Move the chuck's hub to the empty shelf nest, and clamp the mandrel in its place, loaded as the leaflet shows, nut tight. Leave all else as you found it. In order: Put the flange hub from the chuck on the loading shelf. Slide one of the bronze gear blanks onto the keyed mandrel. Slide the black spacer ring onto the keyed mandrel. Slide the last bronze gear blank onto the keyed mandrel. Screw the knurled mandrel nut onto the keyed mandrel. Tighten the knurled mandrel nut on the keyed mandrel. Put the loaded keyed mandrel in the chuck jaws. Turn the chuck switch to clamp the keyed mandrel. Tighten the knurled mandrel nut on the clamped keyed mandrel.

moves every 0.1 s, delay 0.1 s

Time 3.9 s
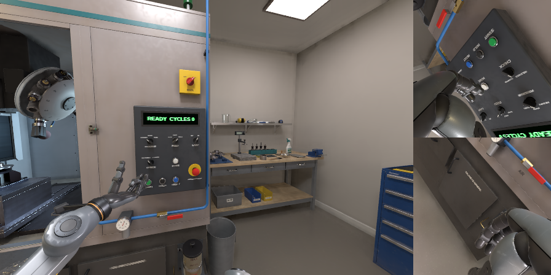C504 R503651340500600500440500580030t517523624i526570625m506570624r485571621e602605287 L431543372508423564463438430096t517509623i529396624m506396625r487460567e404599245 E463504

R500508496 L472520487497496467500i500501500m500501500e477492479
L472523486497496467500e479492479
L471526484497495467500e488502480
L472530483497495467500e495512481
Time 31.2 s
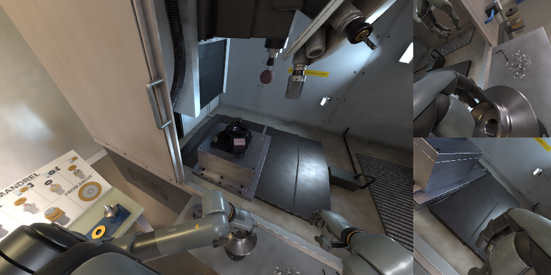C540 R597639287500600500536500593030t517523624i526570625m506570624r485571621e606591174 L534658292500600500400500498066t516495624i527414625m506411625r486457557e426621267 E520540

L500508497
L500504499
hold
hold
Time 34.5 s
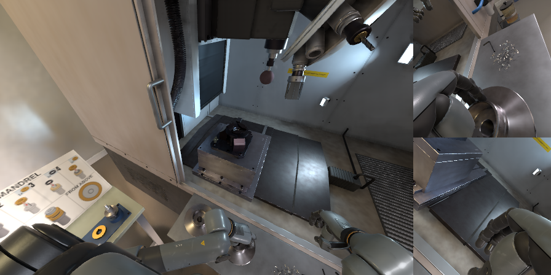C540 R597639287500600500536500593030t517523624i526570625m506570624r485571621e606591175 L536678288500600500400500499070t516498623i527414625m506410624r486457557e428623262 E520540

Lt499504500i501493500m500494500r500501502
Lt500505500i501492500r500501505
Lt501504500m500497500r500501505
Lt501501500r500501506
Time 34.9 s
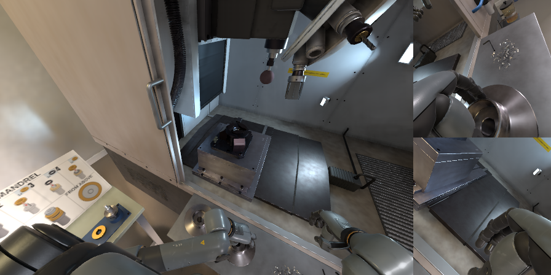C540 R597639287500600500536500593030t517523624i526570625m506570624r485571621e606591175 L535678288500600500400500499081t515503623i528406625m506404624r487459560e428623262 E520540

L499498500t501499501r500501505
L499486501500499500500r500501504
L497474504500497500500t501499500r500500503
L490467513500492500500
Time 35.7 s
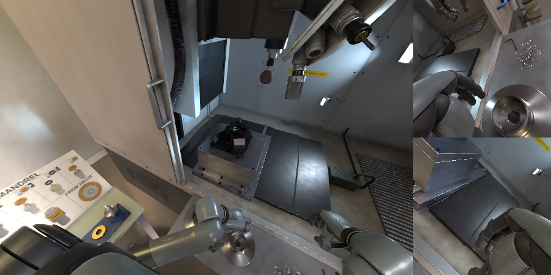C540 R597639287500600500536500593030t517523624i526570625m506570624r485571621e606591175 L528662297500600500402500480082t517502623i528404625m506404624r487460567e423621260 E520540

L458491532500483501500e482492484
L456492528500483501500e481490484
L454493525500484500500e480489482
L452495523500484500500
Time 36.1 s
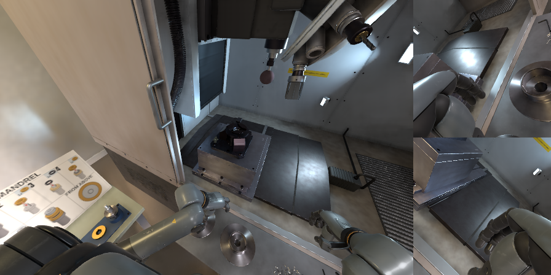C540 R597639287500600500536500593030t517523624i526570625m506570624r485571621e606591175 L510657312500600500410500456082t517502623i528404625m506404624r487460567e414617253 E520540

L450495520500483501500t500498500i500502500m500502500
L449495517501483501500t500495500m500503500r500500499
L449495514501484501500t500497500r500501500
L448495511500484501500t500498500r500501500
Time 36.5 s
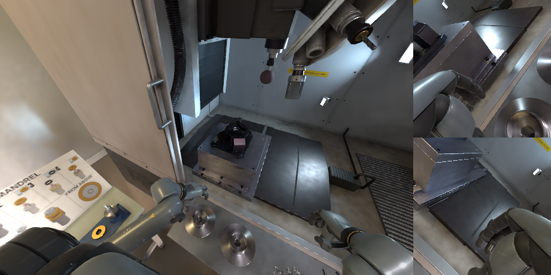C540 R597639287500600500536500593030t517523624i526570625m506570624r485571621e606591175 L488654321501600500424500434078t517500623i528406625m506406624r487460567e406611244 E520540

L448495509500483501500t500489500i500506500m500506500r500500499
L447495507500483501500t500498500i500502500m500503500r500499500
L447495505500483500500t500495500i500502500m500503500
L447495502500484500500t500504500i500501500m500499500r500500501
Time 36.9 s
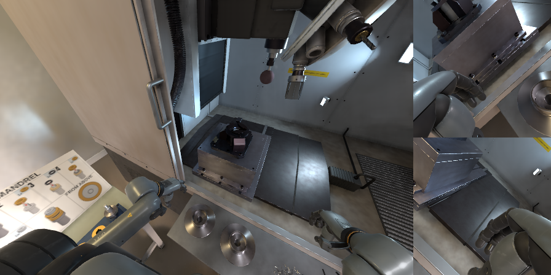C540 R597639287500600500536500593030t517523624i526570625m506570624r485571621e606591175 L462651326500600500446500416067t517493624i528410625m506410624r487460566e400603229 E520540

L447495500500484501500i500501500
L447496498500483501500
L447497496500483501500
L447497494500484501500
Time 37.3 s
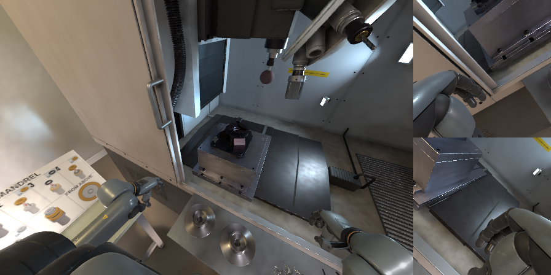C540 R597639287500600500536500593030t517523624i526570625m506570624r485571621e606591175 L441649326501600500466500406070t517496624i527410625m506410624r487460567e400598220 E520540

L448498492500484501500
L448499490500483501500
L448500488500483501500
L448501486500483500500
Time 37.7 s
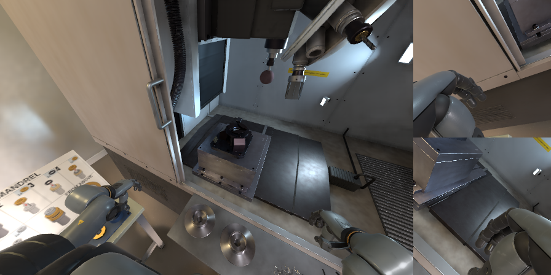C540 R597639287500600500536500593030t517523624i526570625m506570624r485571621e606591175 L418648323500600500491500400070t517496624i527410625m506410624r487460567e403593211 E520540

L449503485500484500500
L450507484500484501500e514503489
L452511482500483501500e524515492
L455518480500483501500e524517495
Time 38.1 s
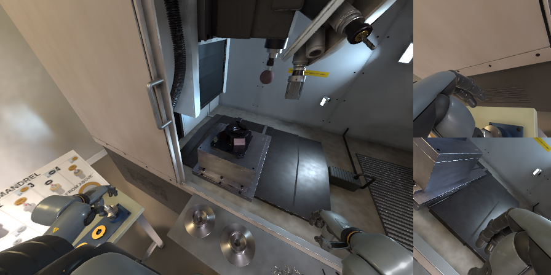C540 R597639287500600500536500593030t517523624i526570625m506570624r485571621e606591175 L395650317500600500516500401070t517496624i527410625m506410624r487460567e407592204 E520540

L459525480500484501500e519515498
L466533481499484500500
L473540484500483500500
L481547488500483501500e523524511
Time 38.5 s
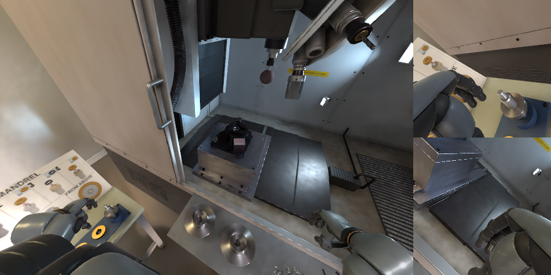C540 R597638287500600500536500593030t517523624i526570625m506570624r485571621e606591175 L375662308501600500544500410070t517496624i527410625m506410624r487460567e419601204 E520540

L490550492500484501500e519522514
L497543496500487501500e511515513
L500532499500490501500e504509510
L501518501e501505506
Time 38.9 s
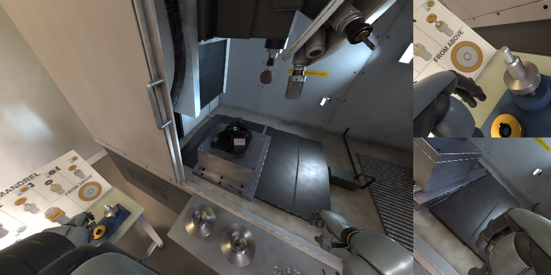C540 R597639287500600500536500593030t517523624i526570625m506570624r485571621e606591175 L370680304501600500561500421070t517496624i527410625m506410624r487460567e424607208 E520540

L501506501500499500500e501502502
hold
hold
hold
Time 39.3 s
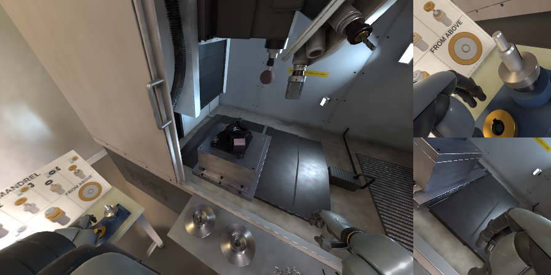C540 R597639287500600500536500593030t517523624i526570625m506570624r485571621e606591175 L370685305500600500565500424070t517496624i527410625m506410624r487460567e424609209 E520540

hold
hold
L500500501
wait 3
L505506500e499499500
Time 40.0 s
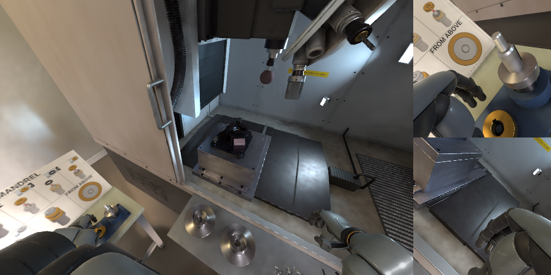C540 R597639287500600500536500593030t517523624i526570625m506570624r485571621e606591175 L370685305500600500565500424070t517496624i527410625m506410624r487460567e424609210 E520540

L509513500t500497500i500502500m500503500e497499500
L507516500t500491500i499508500m500509500e495499501
L502516500t500488500i499511500m500512500e493499503
L500510500t500488500i499511500m500512500e495499503
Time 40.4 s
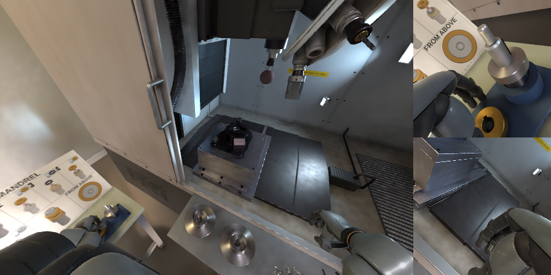C540 R597639287500600500536500593030t517523624i526570625m506570624r485571621e606591175 L373690305500600500565500424065t517494624i527413625m506413624r487460567e423608210 E520540

Lt500490500i499512500m500512500e498500501
Lt500503500i499512500m500505501
Lt500501500i500500499m500501500
Lt501493499i500500499m500502499r500500499
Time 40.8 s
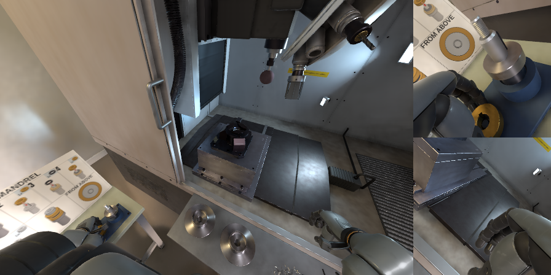C540 R597639287500600500536500593030t517523624i526570625m506570624r485571621e606591175 L373691305500600501565500424049t517488624i526423625m506422625r487460567e421608211 E520540

Lt501483498i500501499m500503498r500500497
Lt501481498i500505500m500506499
Lt501484498r500500497
Lt501484498i499509499m500510498r500500497
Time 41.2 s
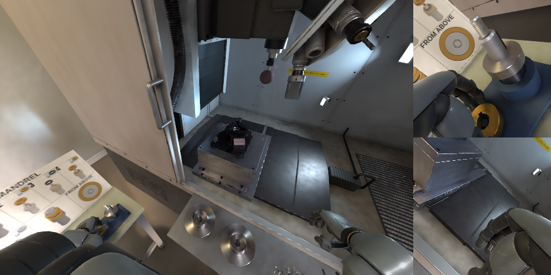C540 R597639287500600500536500593030t517523624i526570625m506570624r485571621e606591175 L373692305500600500565500424047t517486623i526422625m506422624r487460564e421608211 E520540

Lr500500497
Lr500500497
hold
L500500499m500509498r500500497
L500492499
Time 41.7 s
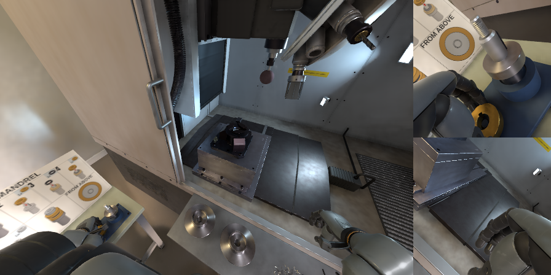C540 R597639287500600500536500593030t517523624i526570625m506570624r485571621e606591175 L373692305500600501565500424047t517486623i526423625m506422624r487460560e421608210 E520540

L499481500500502500500
L499474501500508501500r500499498
L500473501500514500500
L500473501500517500500
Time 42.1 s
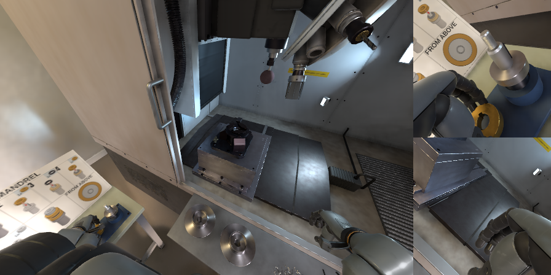C540 R597639287500600500536500593030t517523624i526570625m506570624r485571621e606591174 L373685305500600500561500420047t517486623i526423625m506422624r487460558e418604207 E520540

L500475502500518500500r500498499
L501475503500518499500
L501475503500518499500e464453503
L502475504500517500500
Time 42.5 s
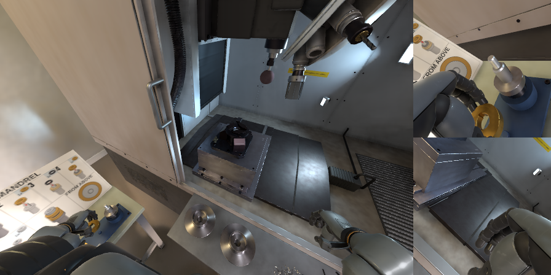C540 R598639287500600500536500593030t517523624i526570625m506570624r485571621e606591175 L373673306500600500534500406047t517486623i526423625m506422624r486457556e399582205 E520540

L503475505500517500500e482470504
L503476506500517500500e495489500
L504477507500517500500e499496499
L506478509500518500500e495495504
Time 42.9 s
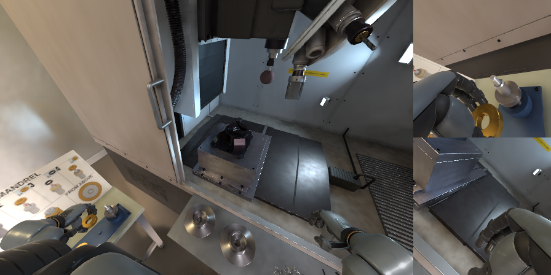C540 R597639287500600500536500593030t517523624i526570625m506570624r485571621e606591175 L374664307500600500512500401047t517486623i526423625m506422624r486457556e395575206 E520540

L507480512500518499500e491494509
L508484515500517499500e490497513
L510488518500517500500e492504515
L511494520500518500500e494513518
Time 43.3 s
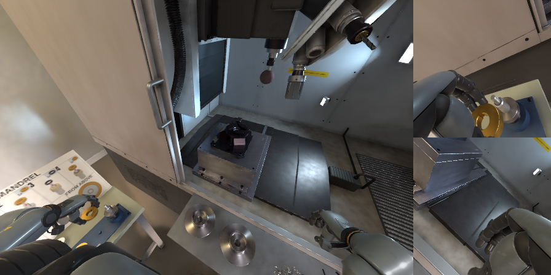C540 R597639287500600500536500593030t517523624i526570625m506570624r485571621e606591175 L377656313500600500485500401047t517486623i526423625m506422624r486457556e392573209 E520540

L511499520500517500500e495519521
L511503519500516500500e497521521
L510505517500515500500e499521520
L506503510500509500500e500513513
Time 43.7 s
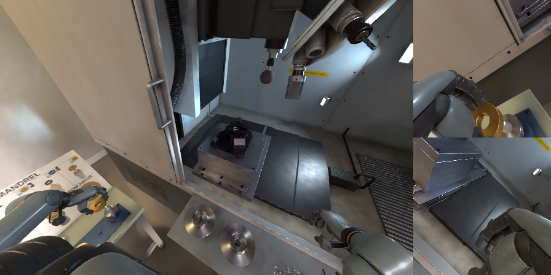C540 R597639287500600500536500593030t517523624i526570625m506570624r485571621e606591175 L382655321500600500460500409047t517486623i526423625m506422624r486457556e390580217 E520540

hold
hold
hold
hold
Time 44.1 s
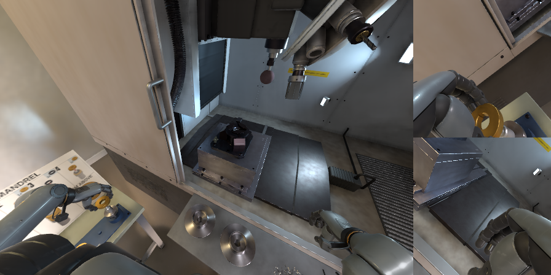C540 R597639287500600500536500593030t517523624i526570625m506570624r485571621e606591175 L384656324500600500452500412047t517486623i526423625m506422624r486457556e390583221 E520540

hold
L501506498
L501513495
L501516496
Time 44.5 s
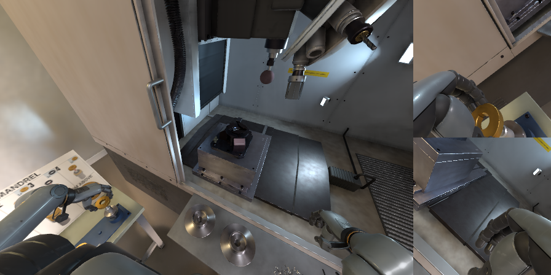C540 R597639287500600500536500593030t517523624i526570625m506570624r485571621e606591174 L384657323500600500452500412047t517486623i526423625m506422624r486457556e391584220 E520540

L500516499
L500516500
L500516500
L501516500
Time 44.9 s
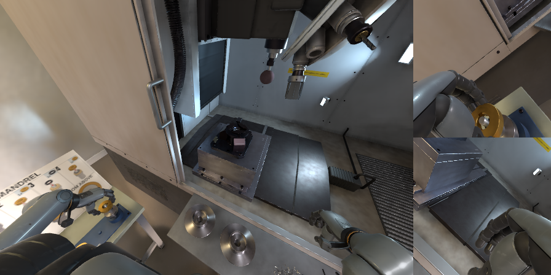C540 R597639287500600500536500593030t517523624i526570625m506570624r485571621e606591175 L384666322500600500452500412047t517486623i526423625m506422624r486457556e392588222 E520540

L500515499
L500515499
L501514500
L501508500
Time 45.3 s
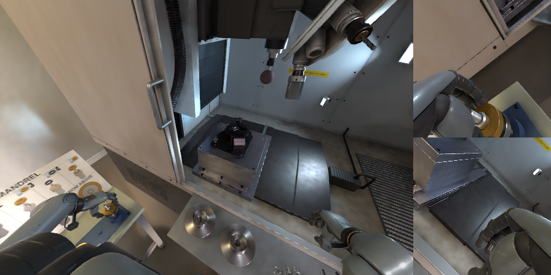C540 R597639287500600500536500593030t517523624i526570625m506570624r485571621e606591175 L384672322500600500453500412047t517486623i526423625m506422624r486457556e393590223 E520540

hold
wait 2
L500501500t500491499i500504499m500505499
Lt501500500i500501500m500501500
Lt500501500i500499500m500499500
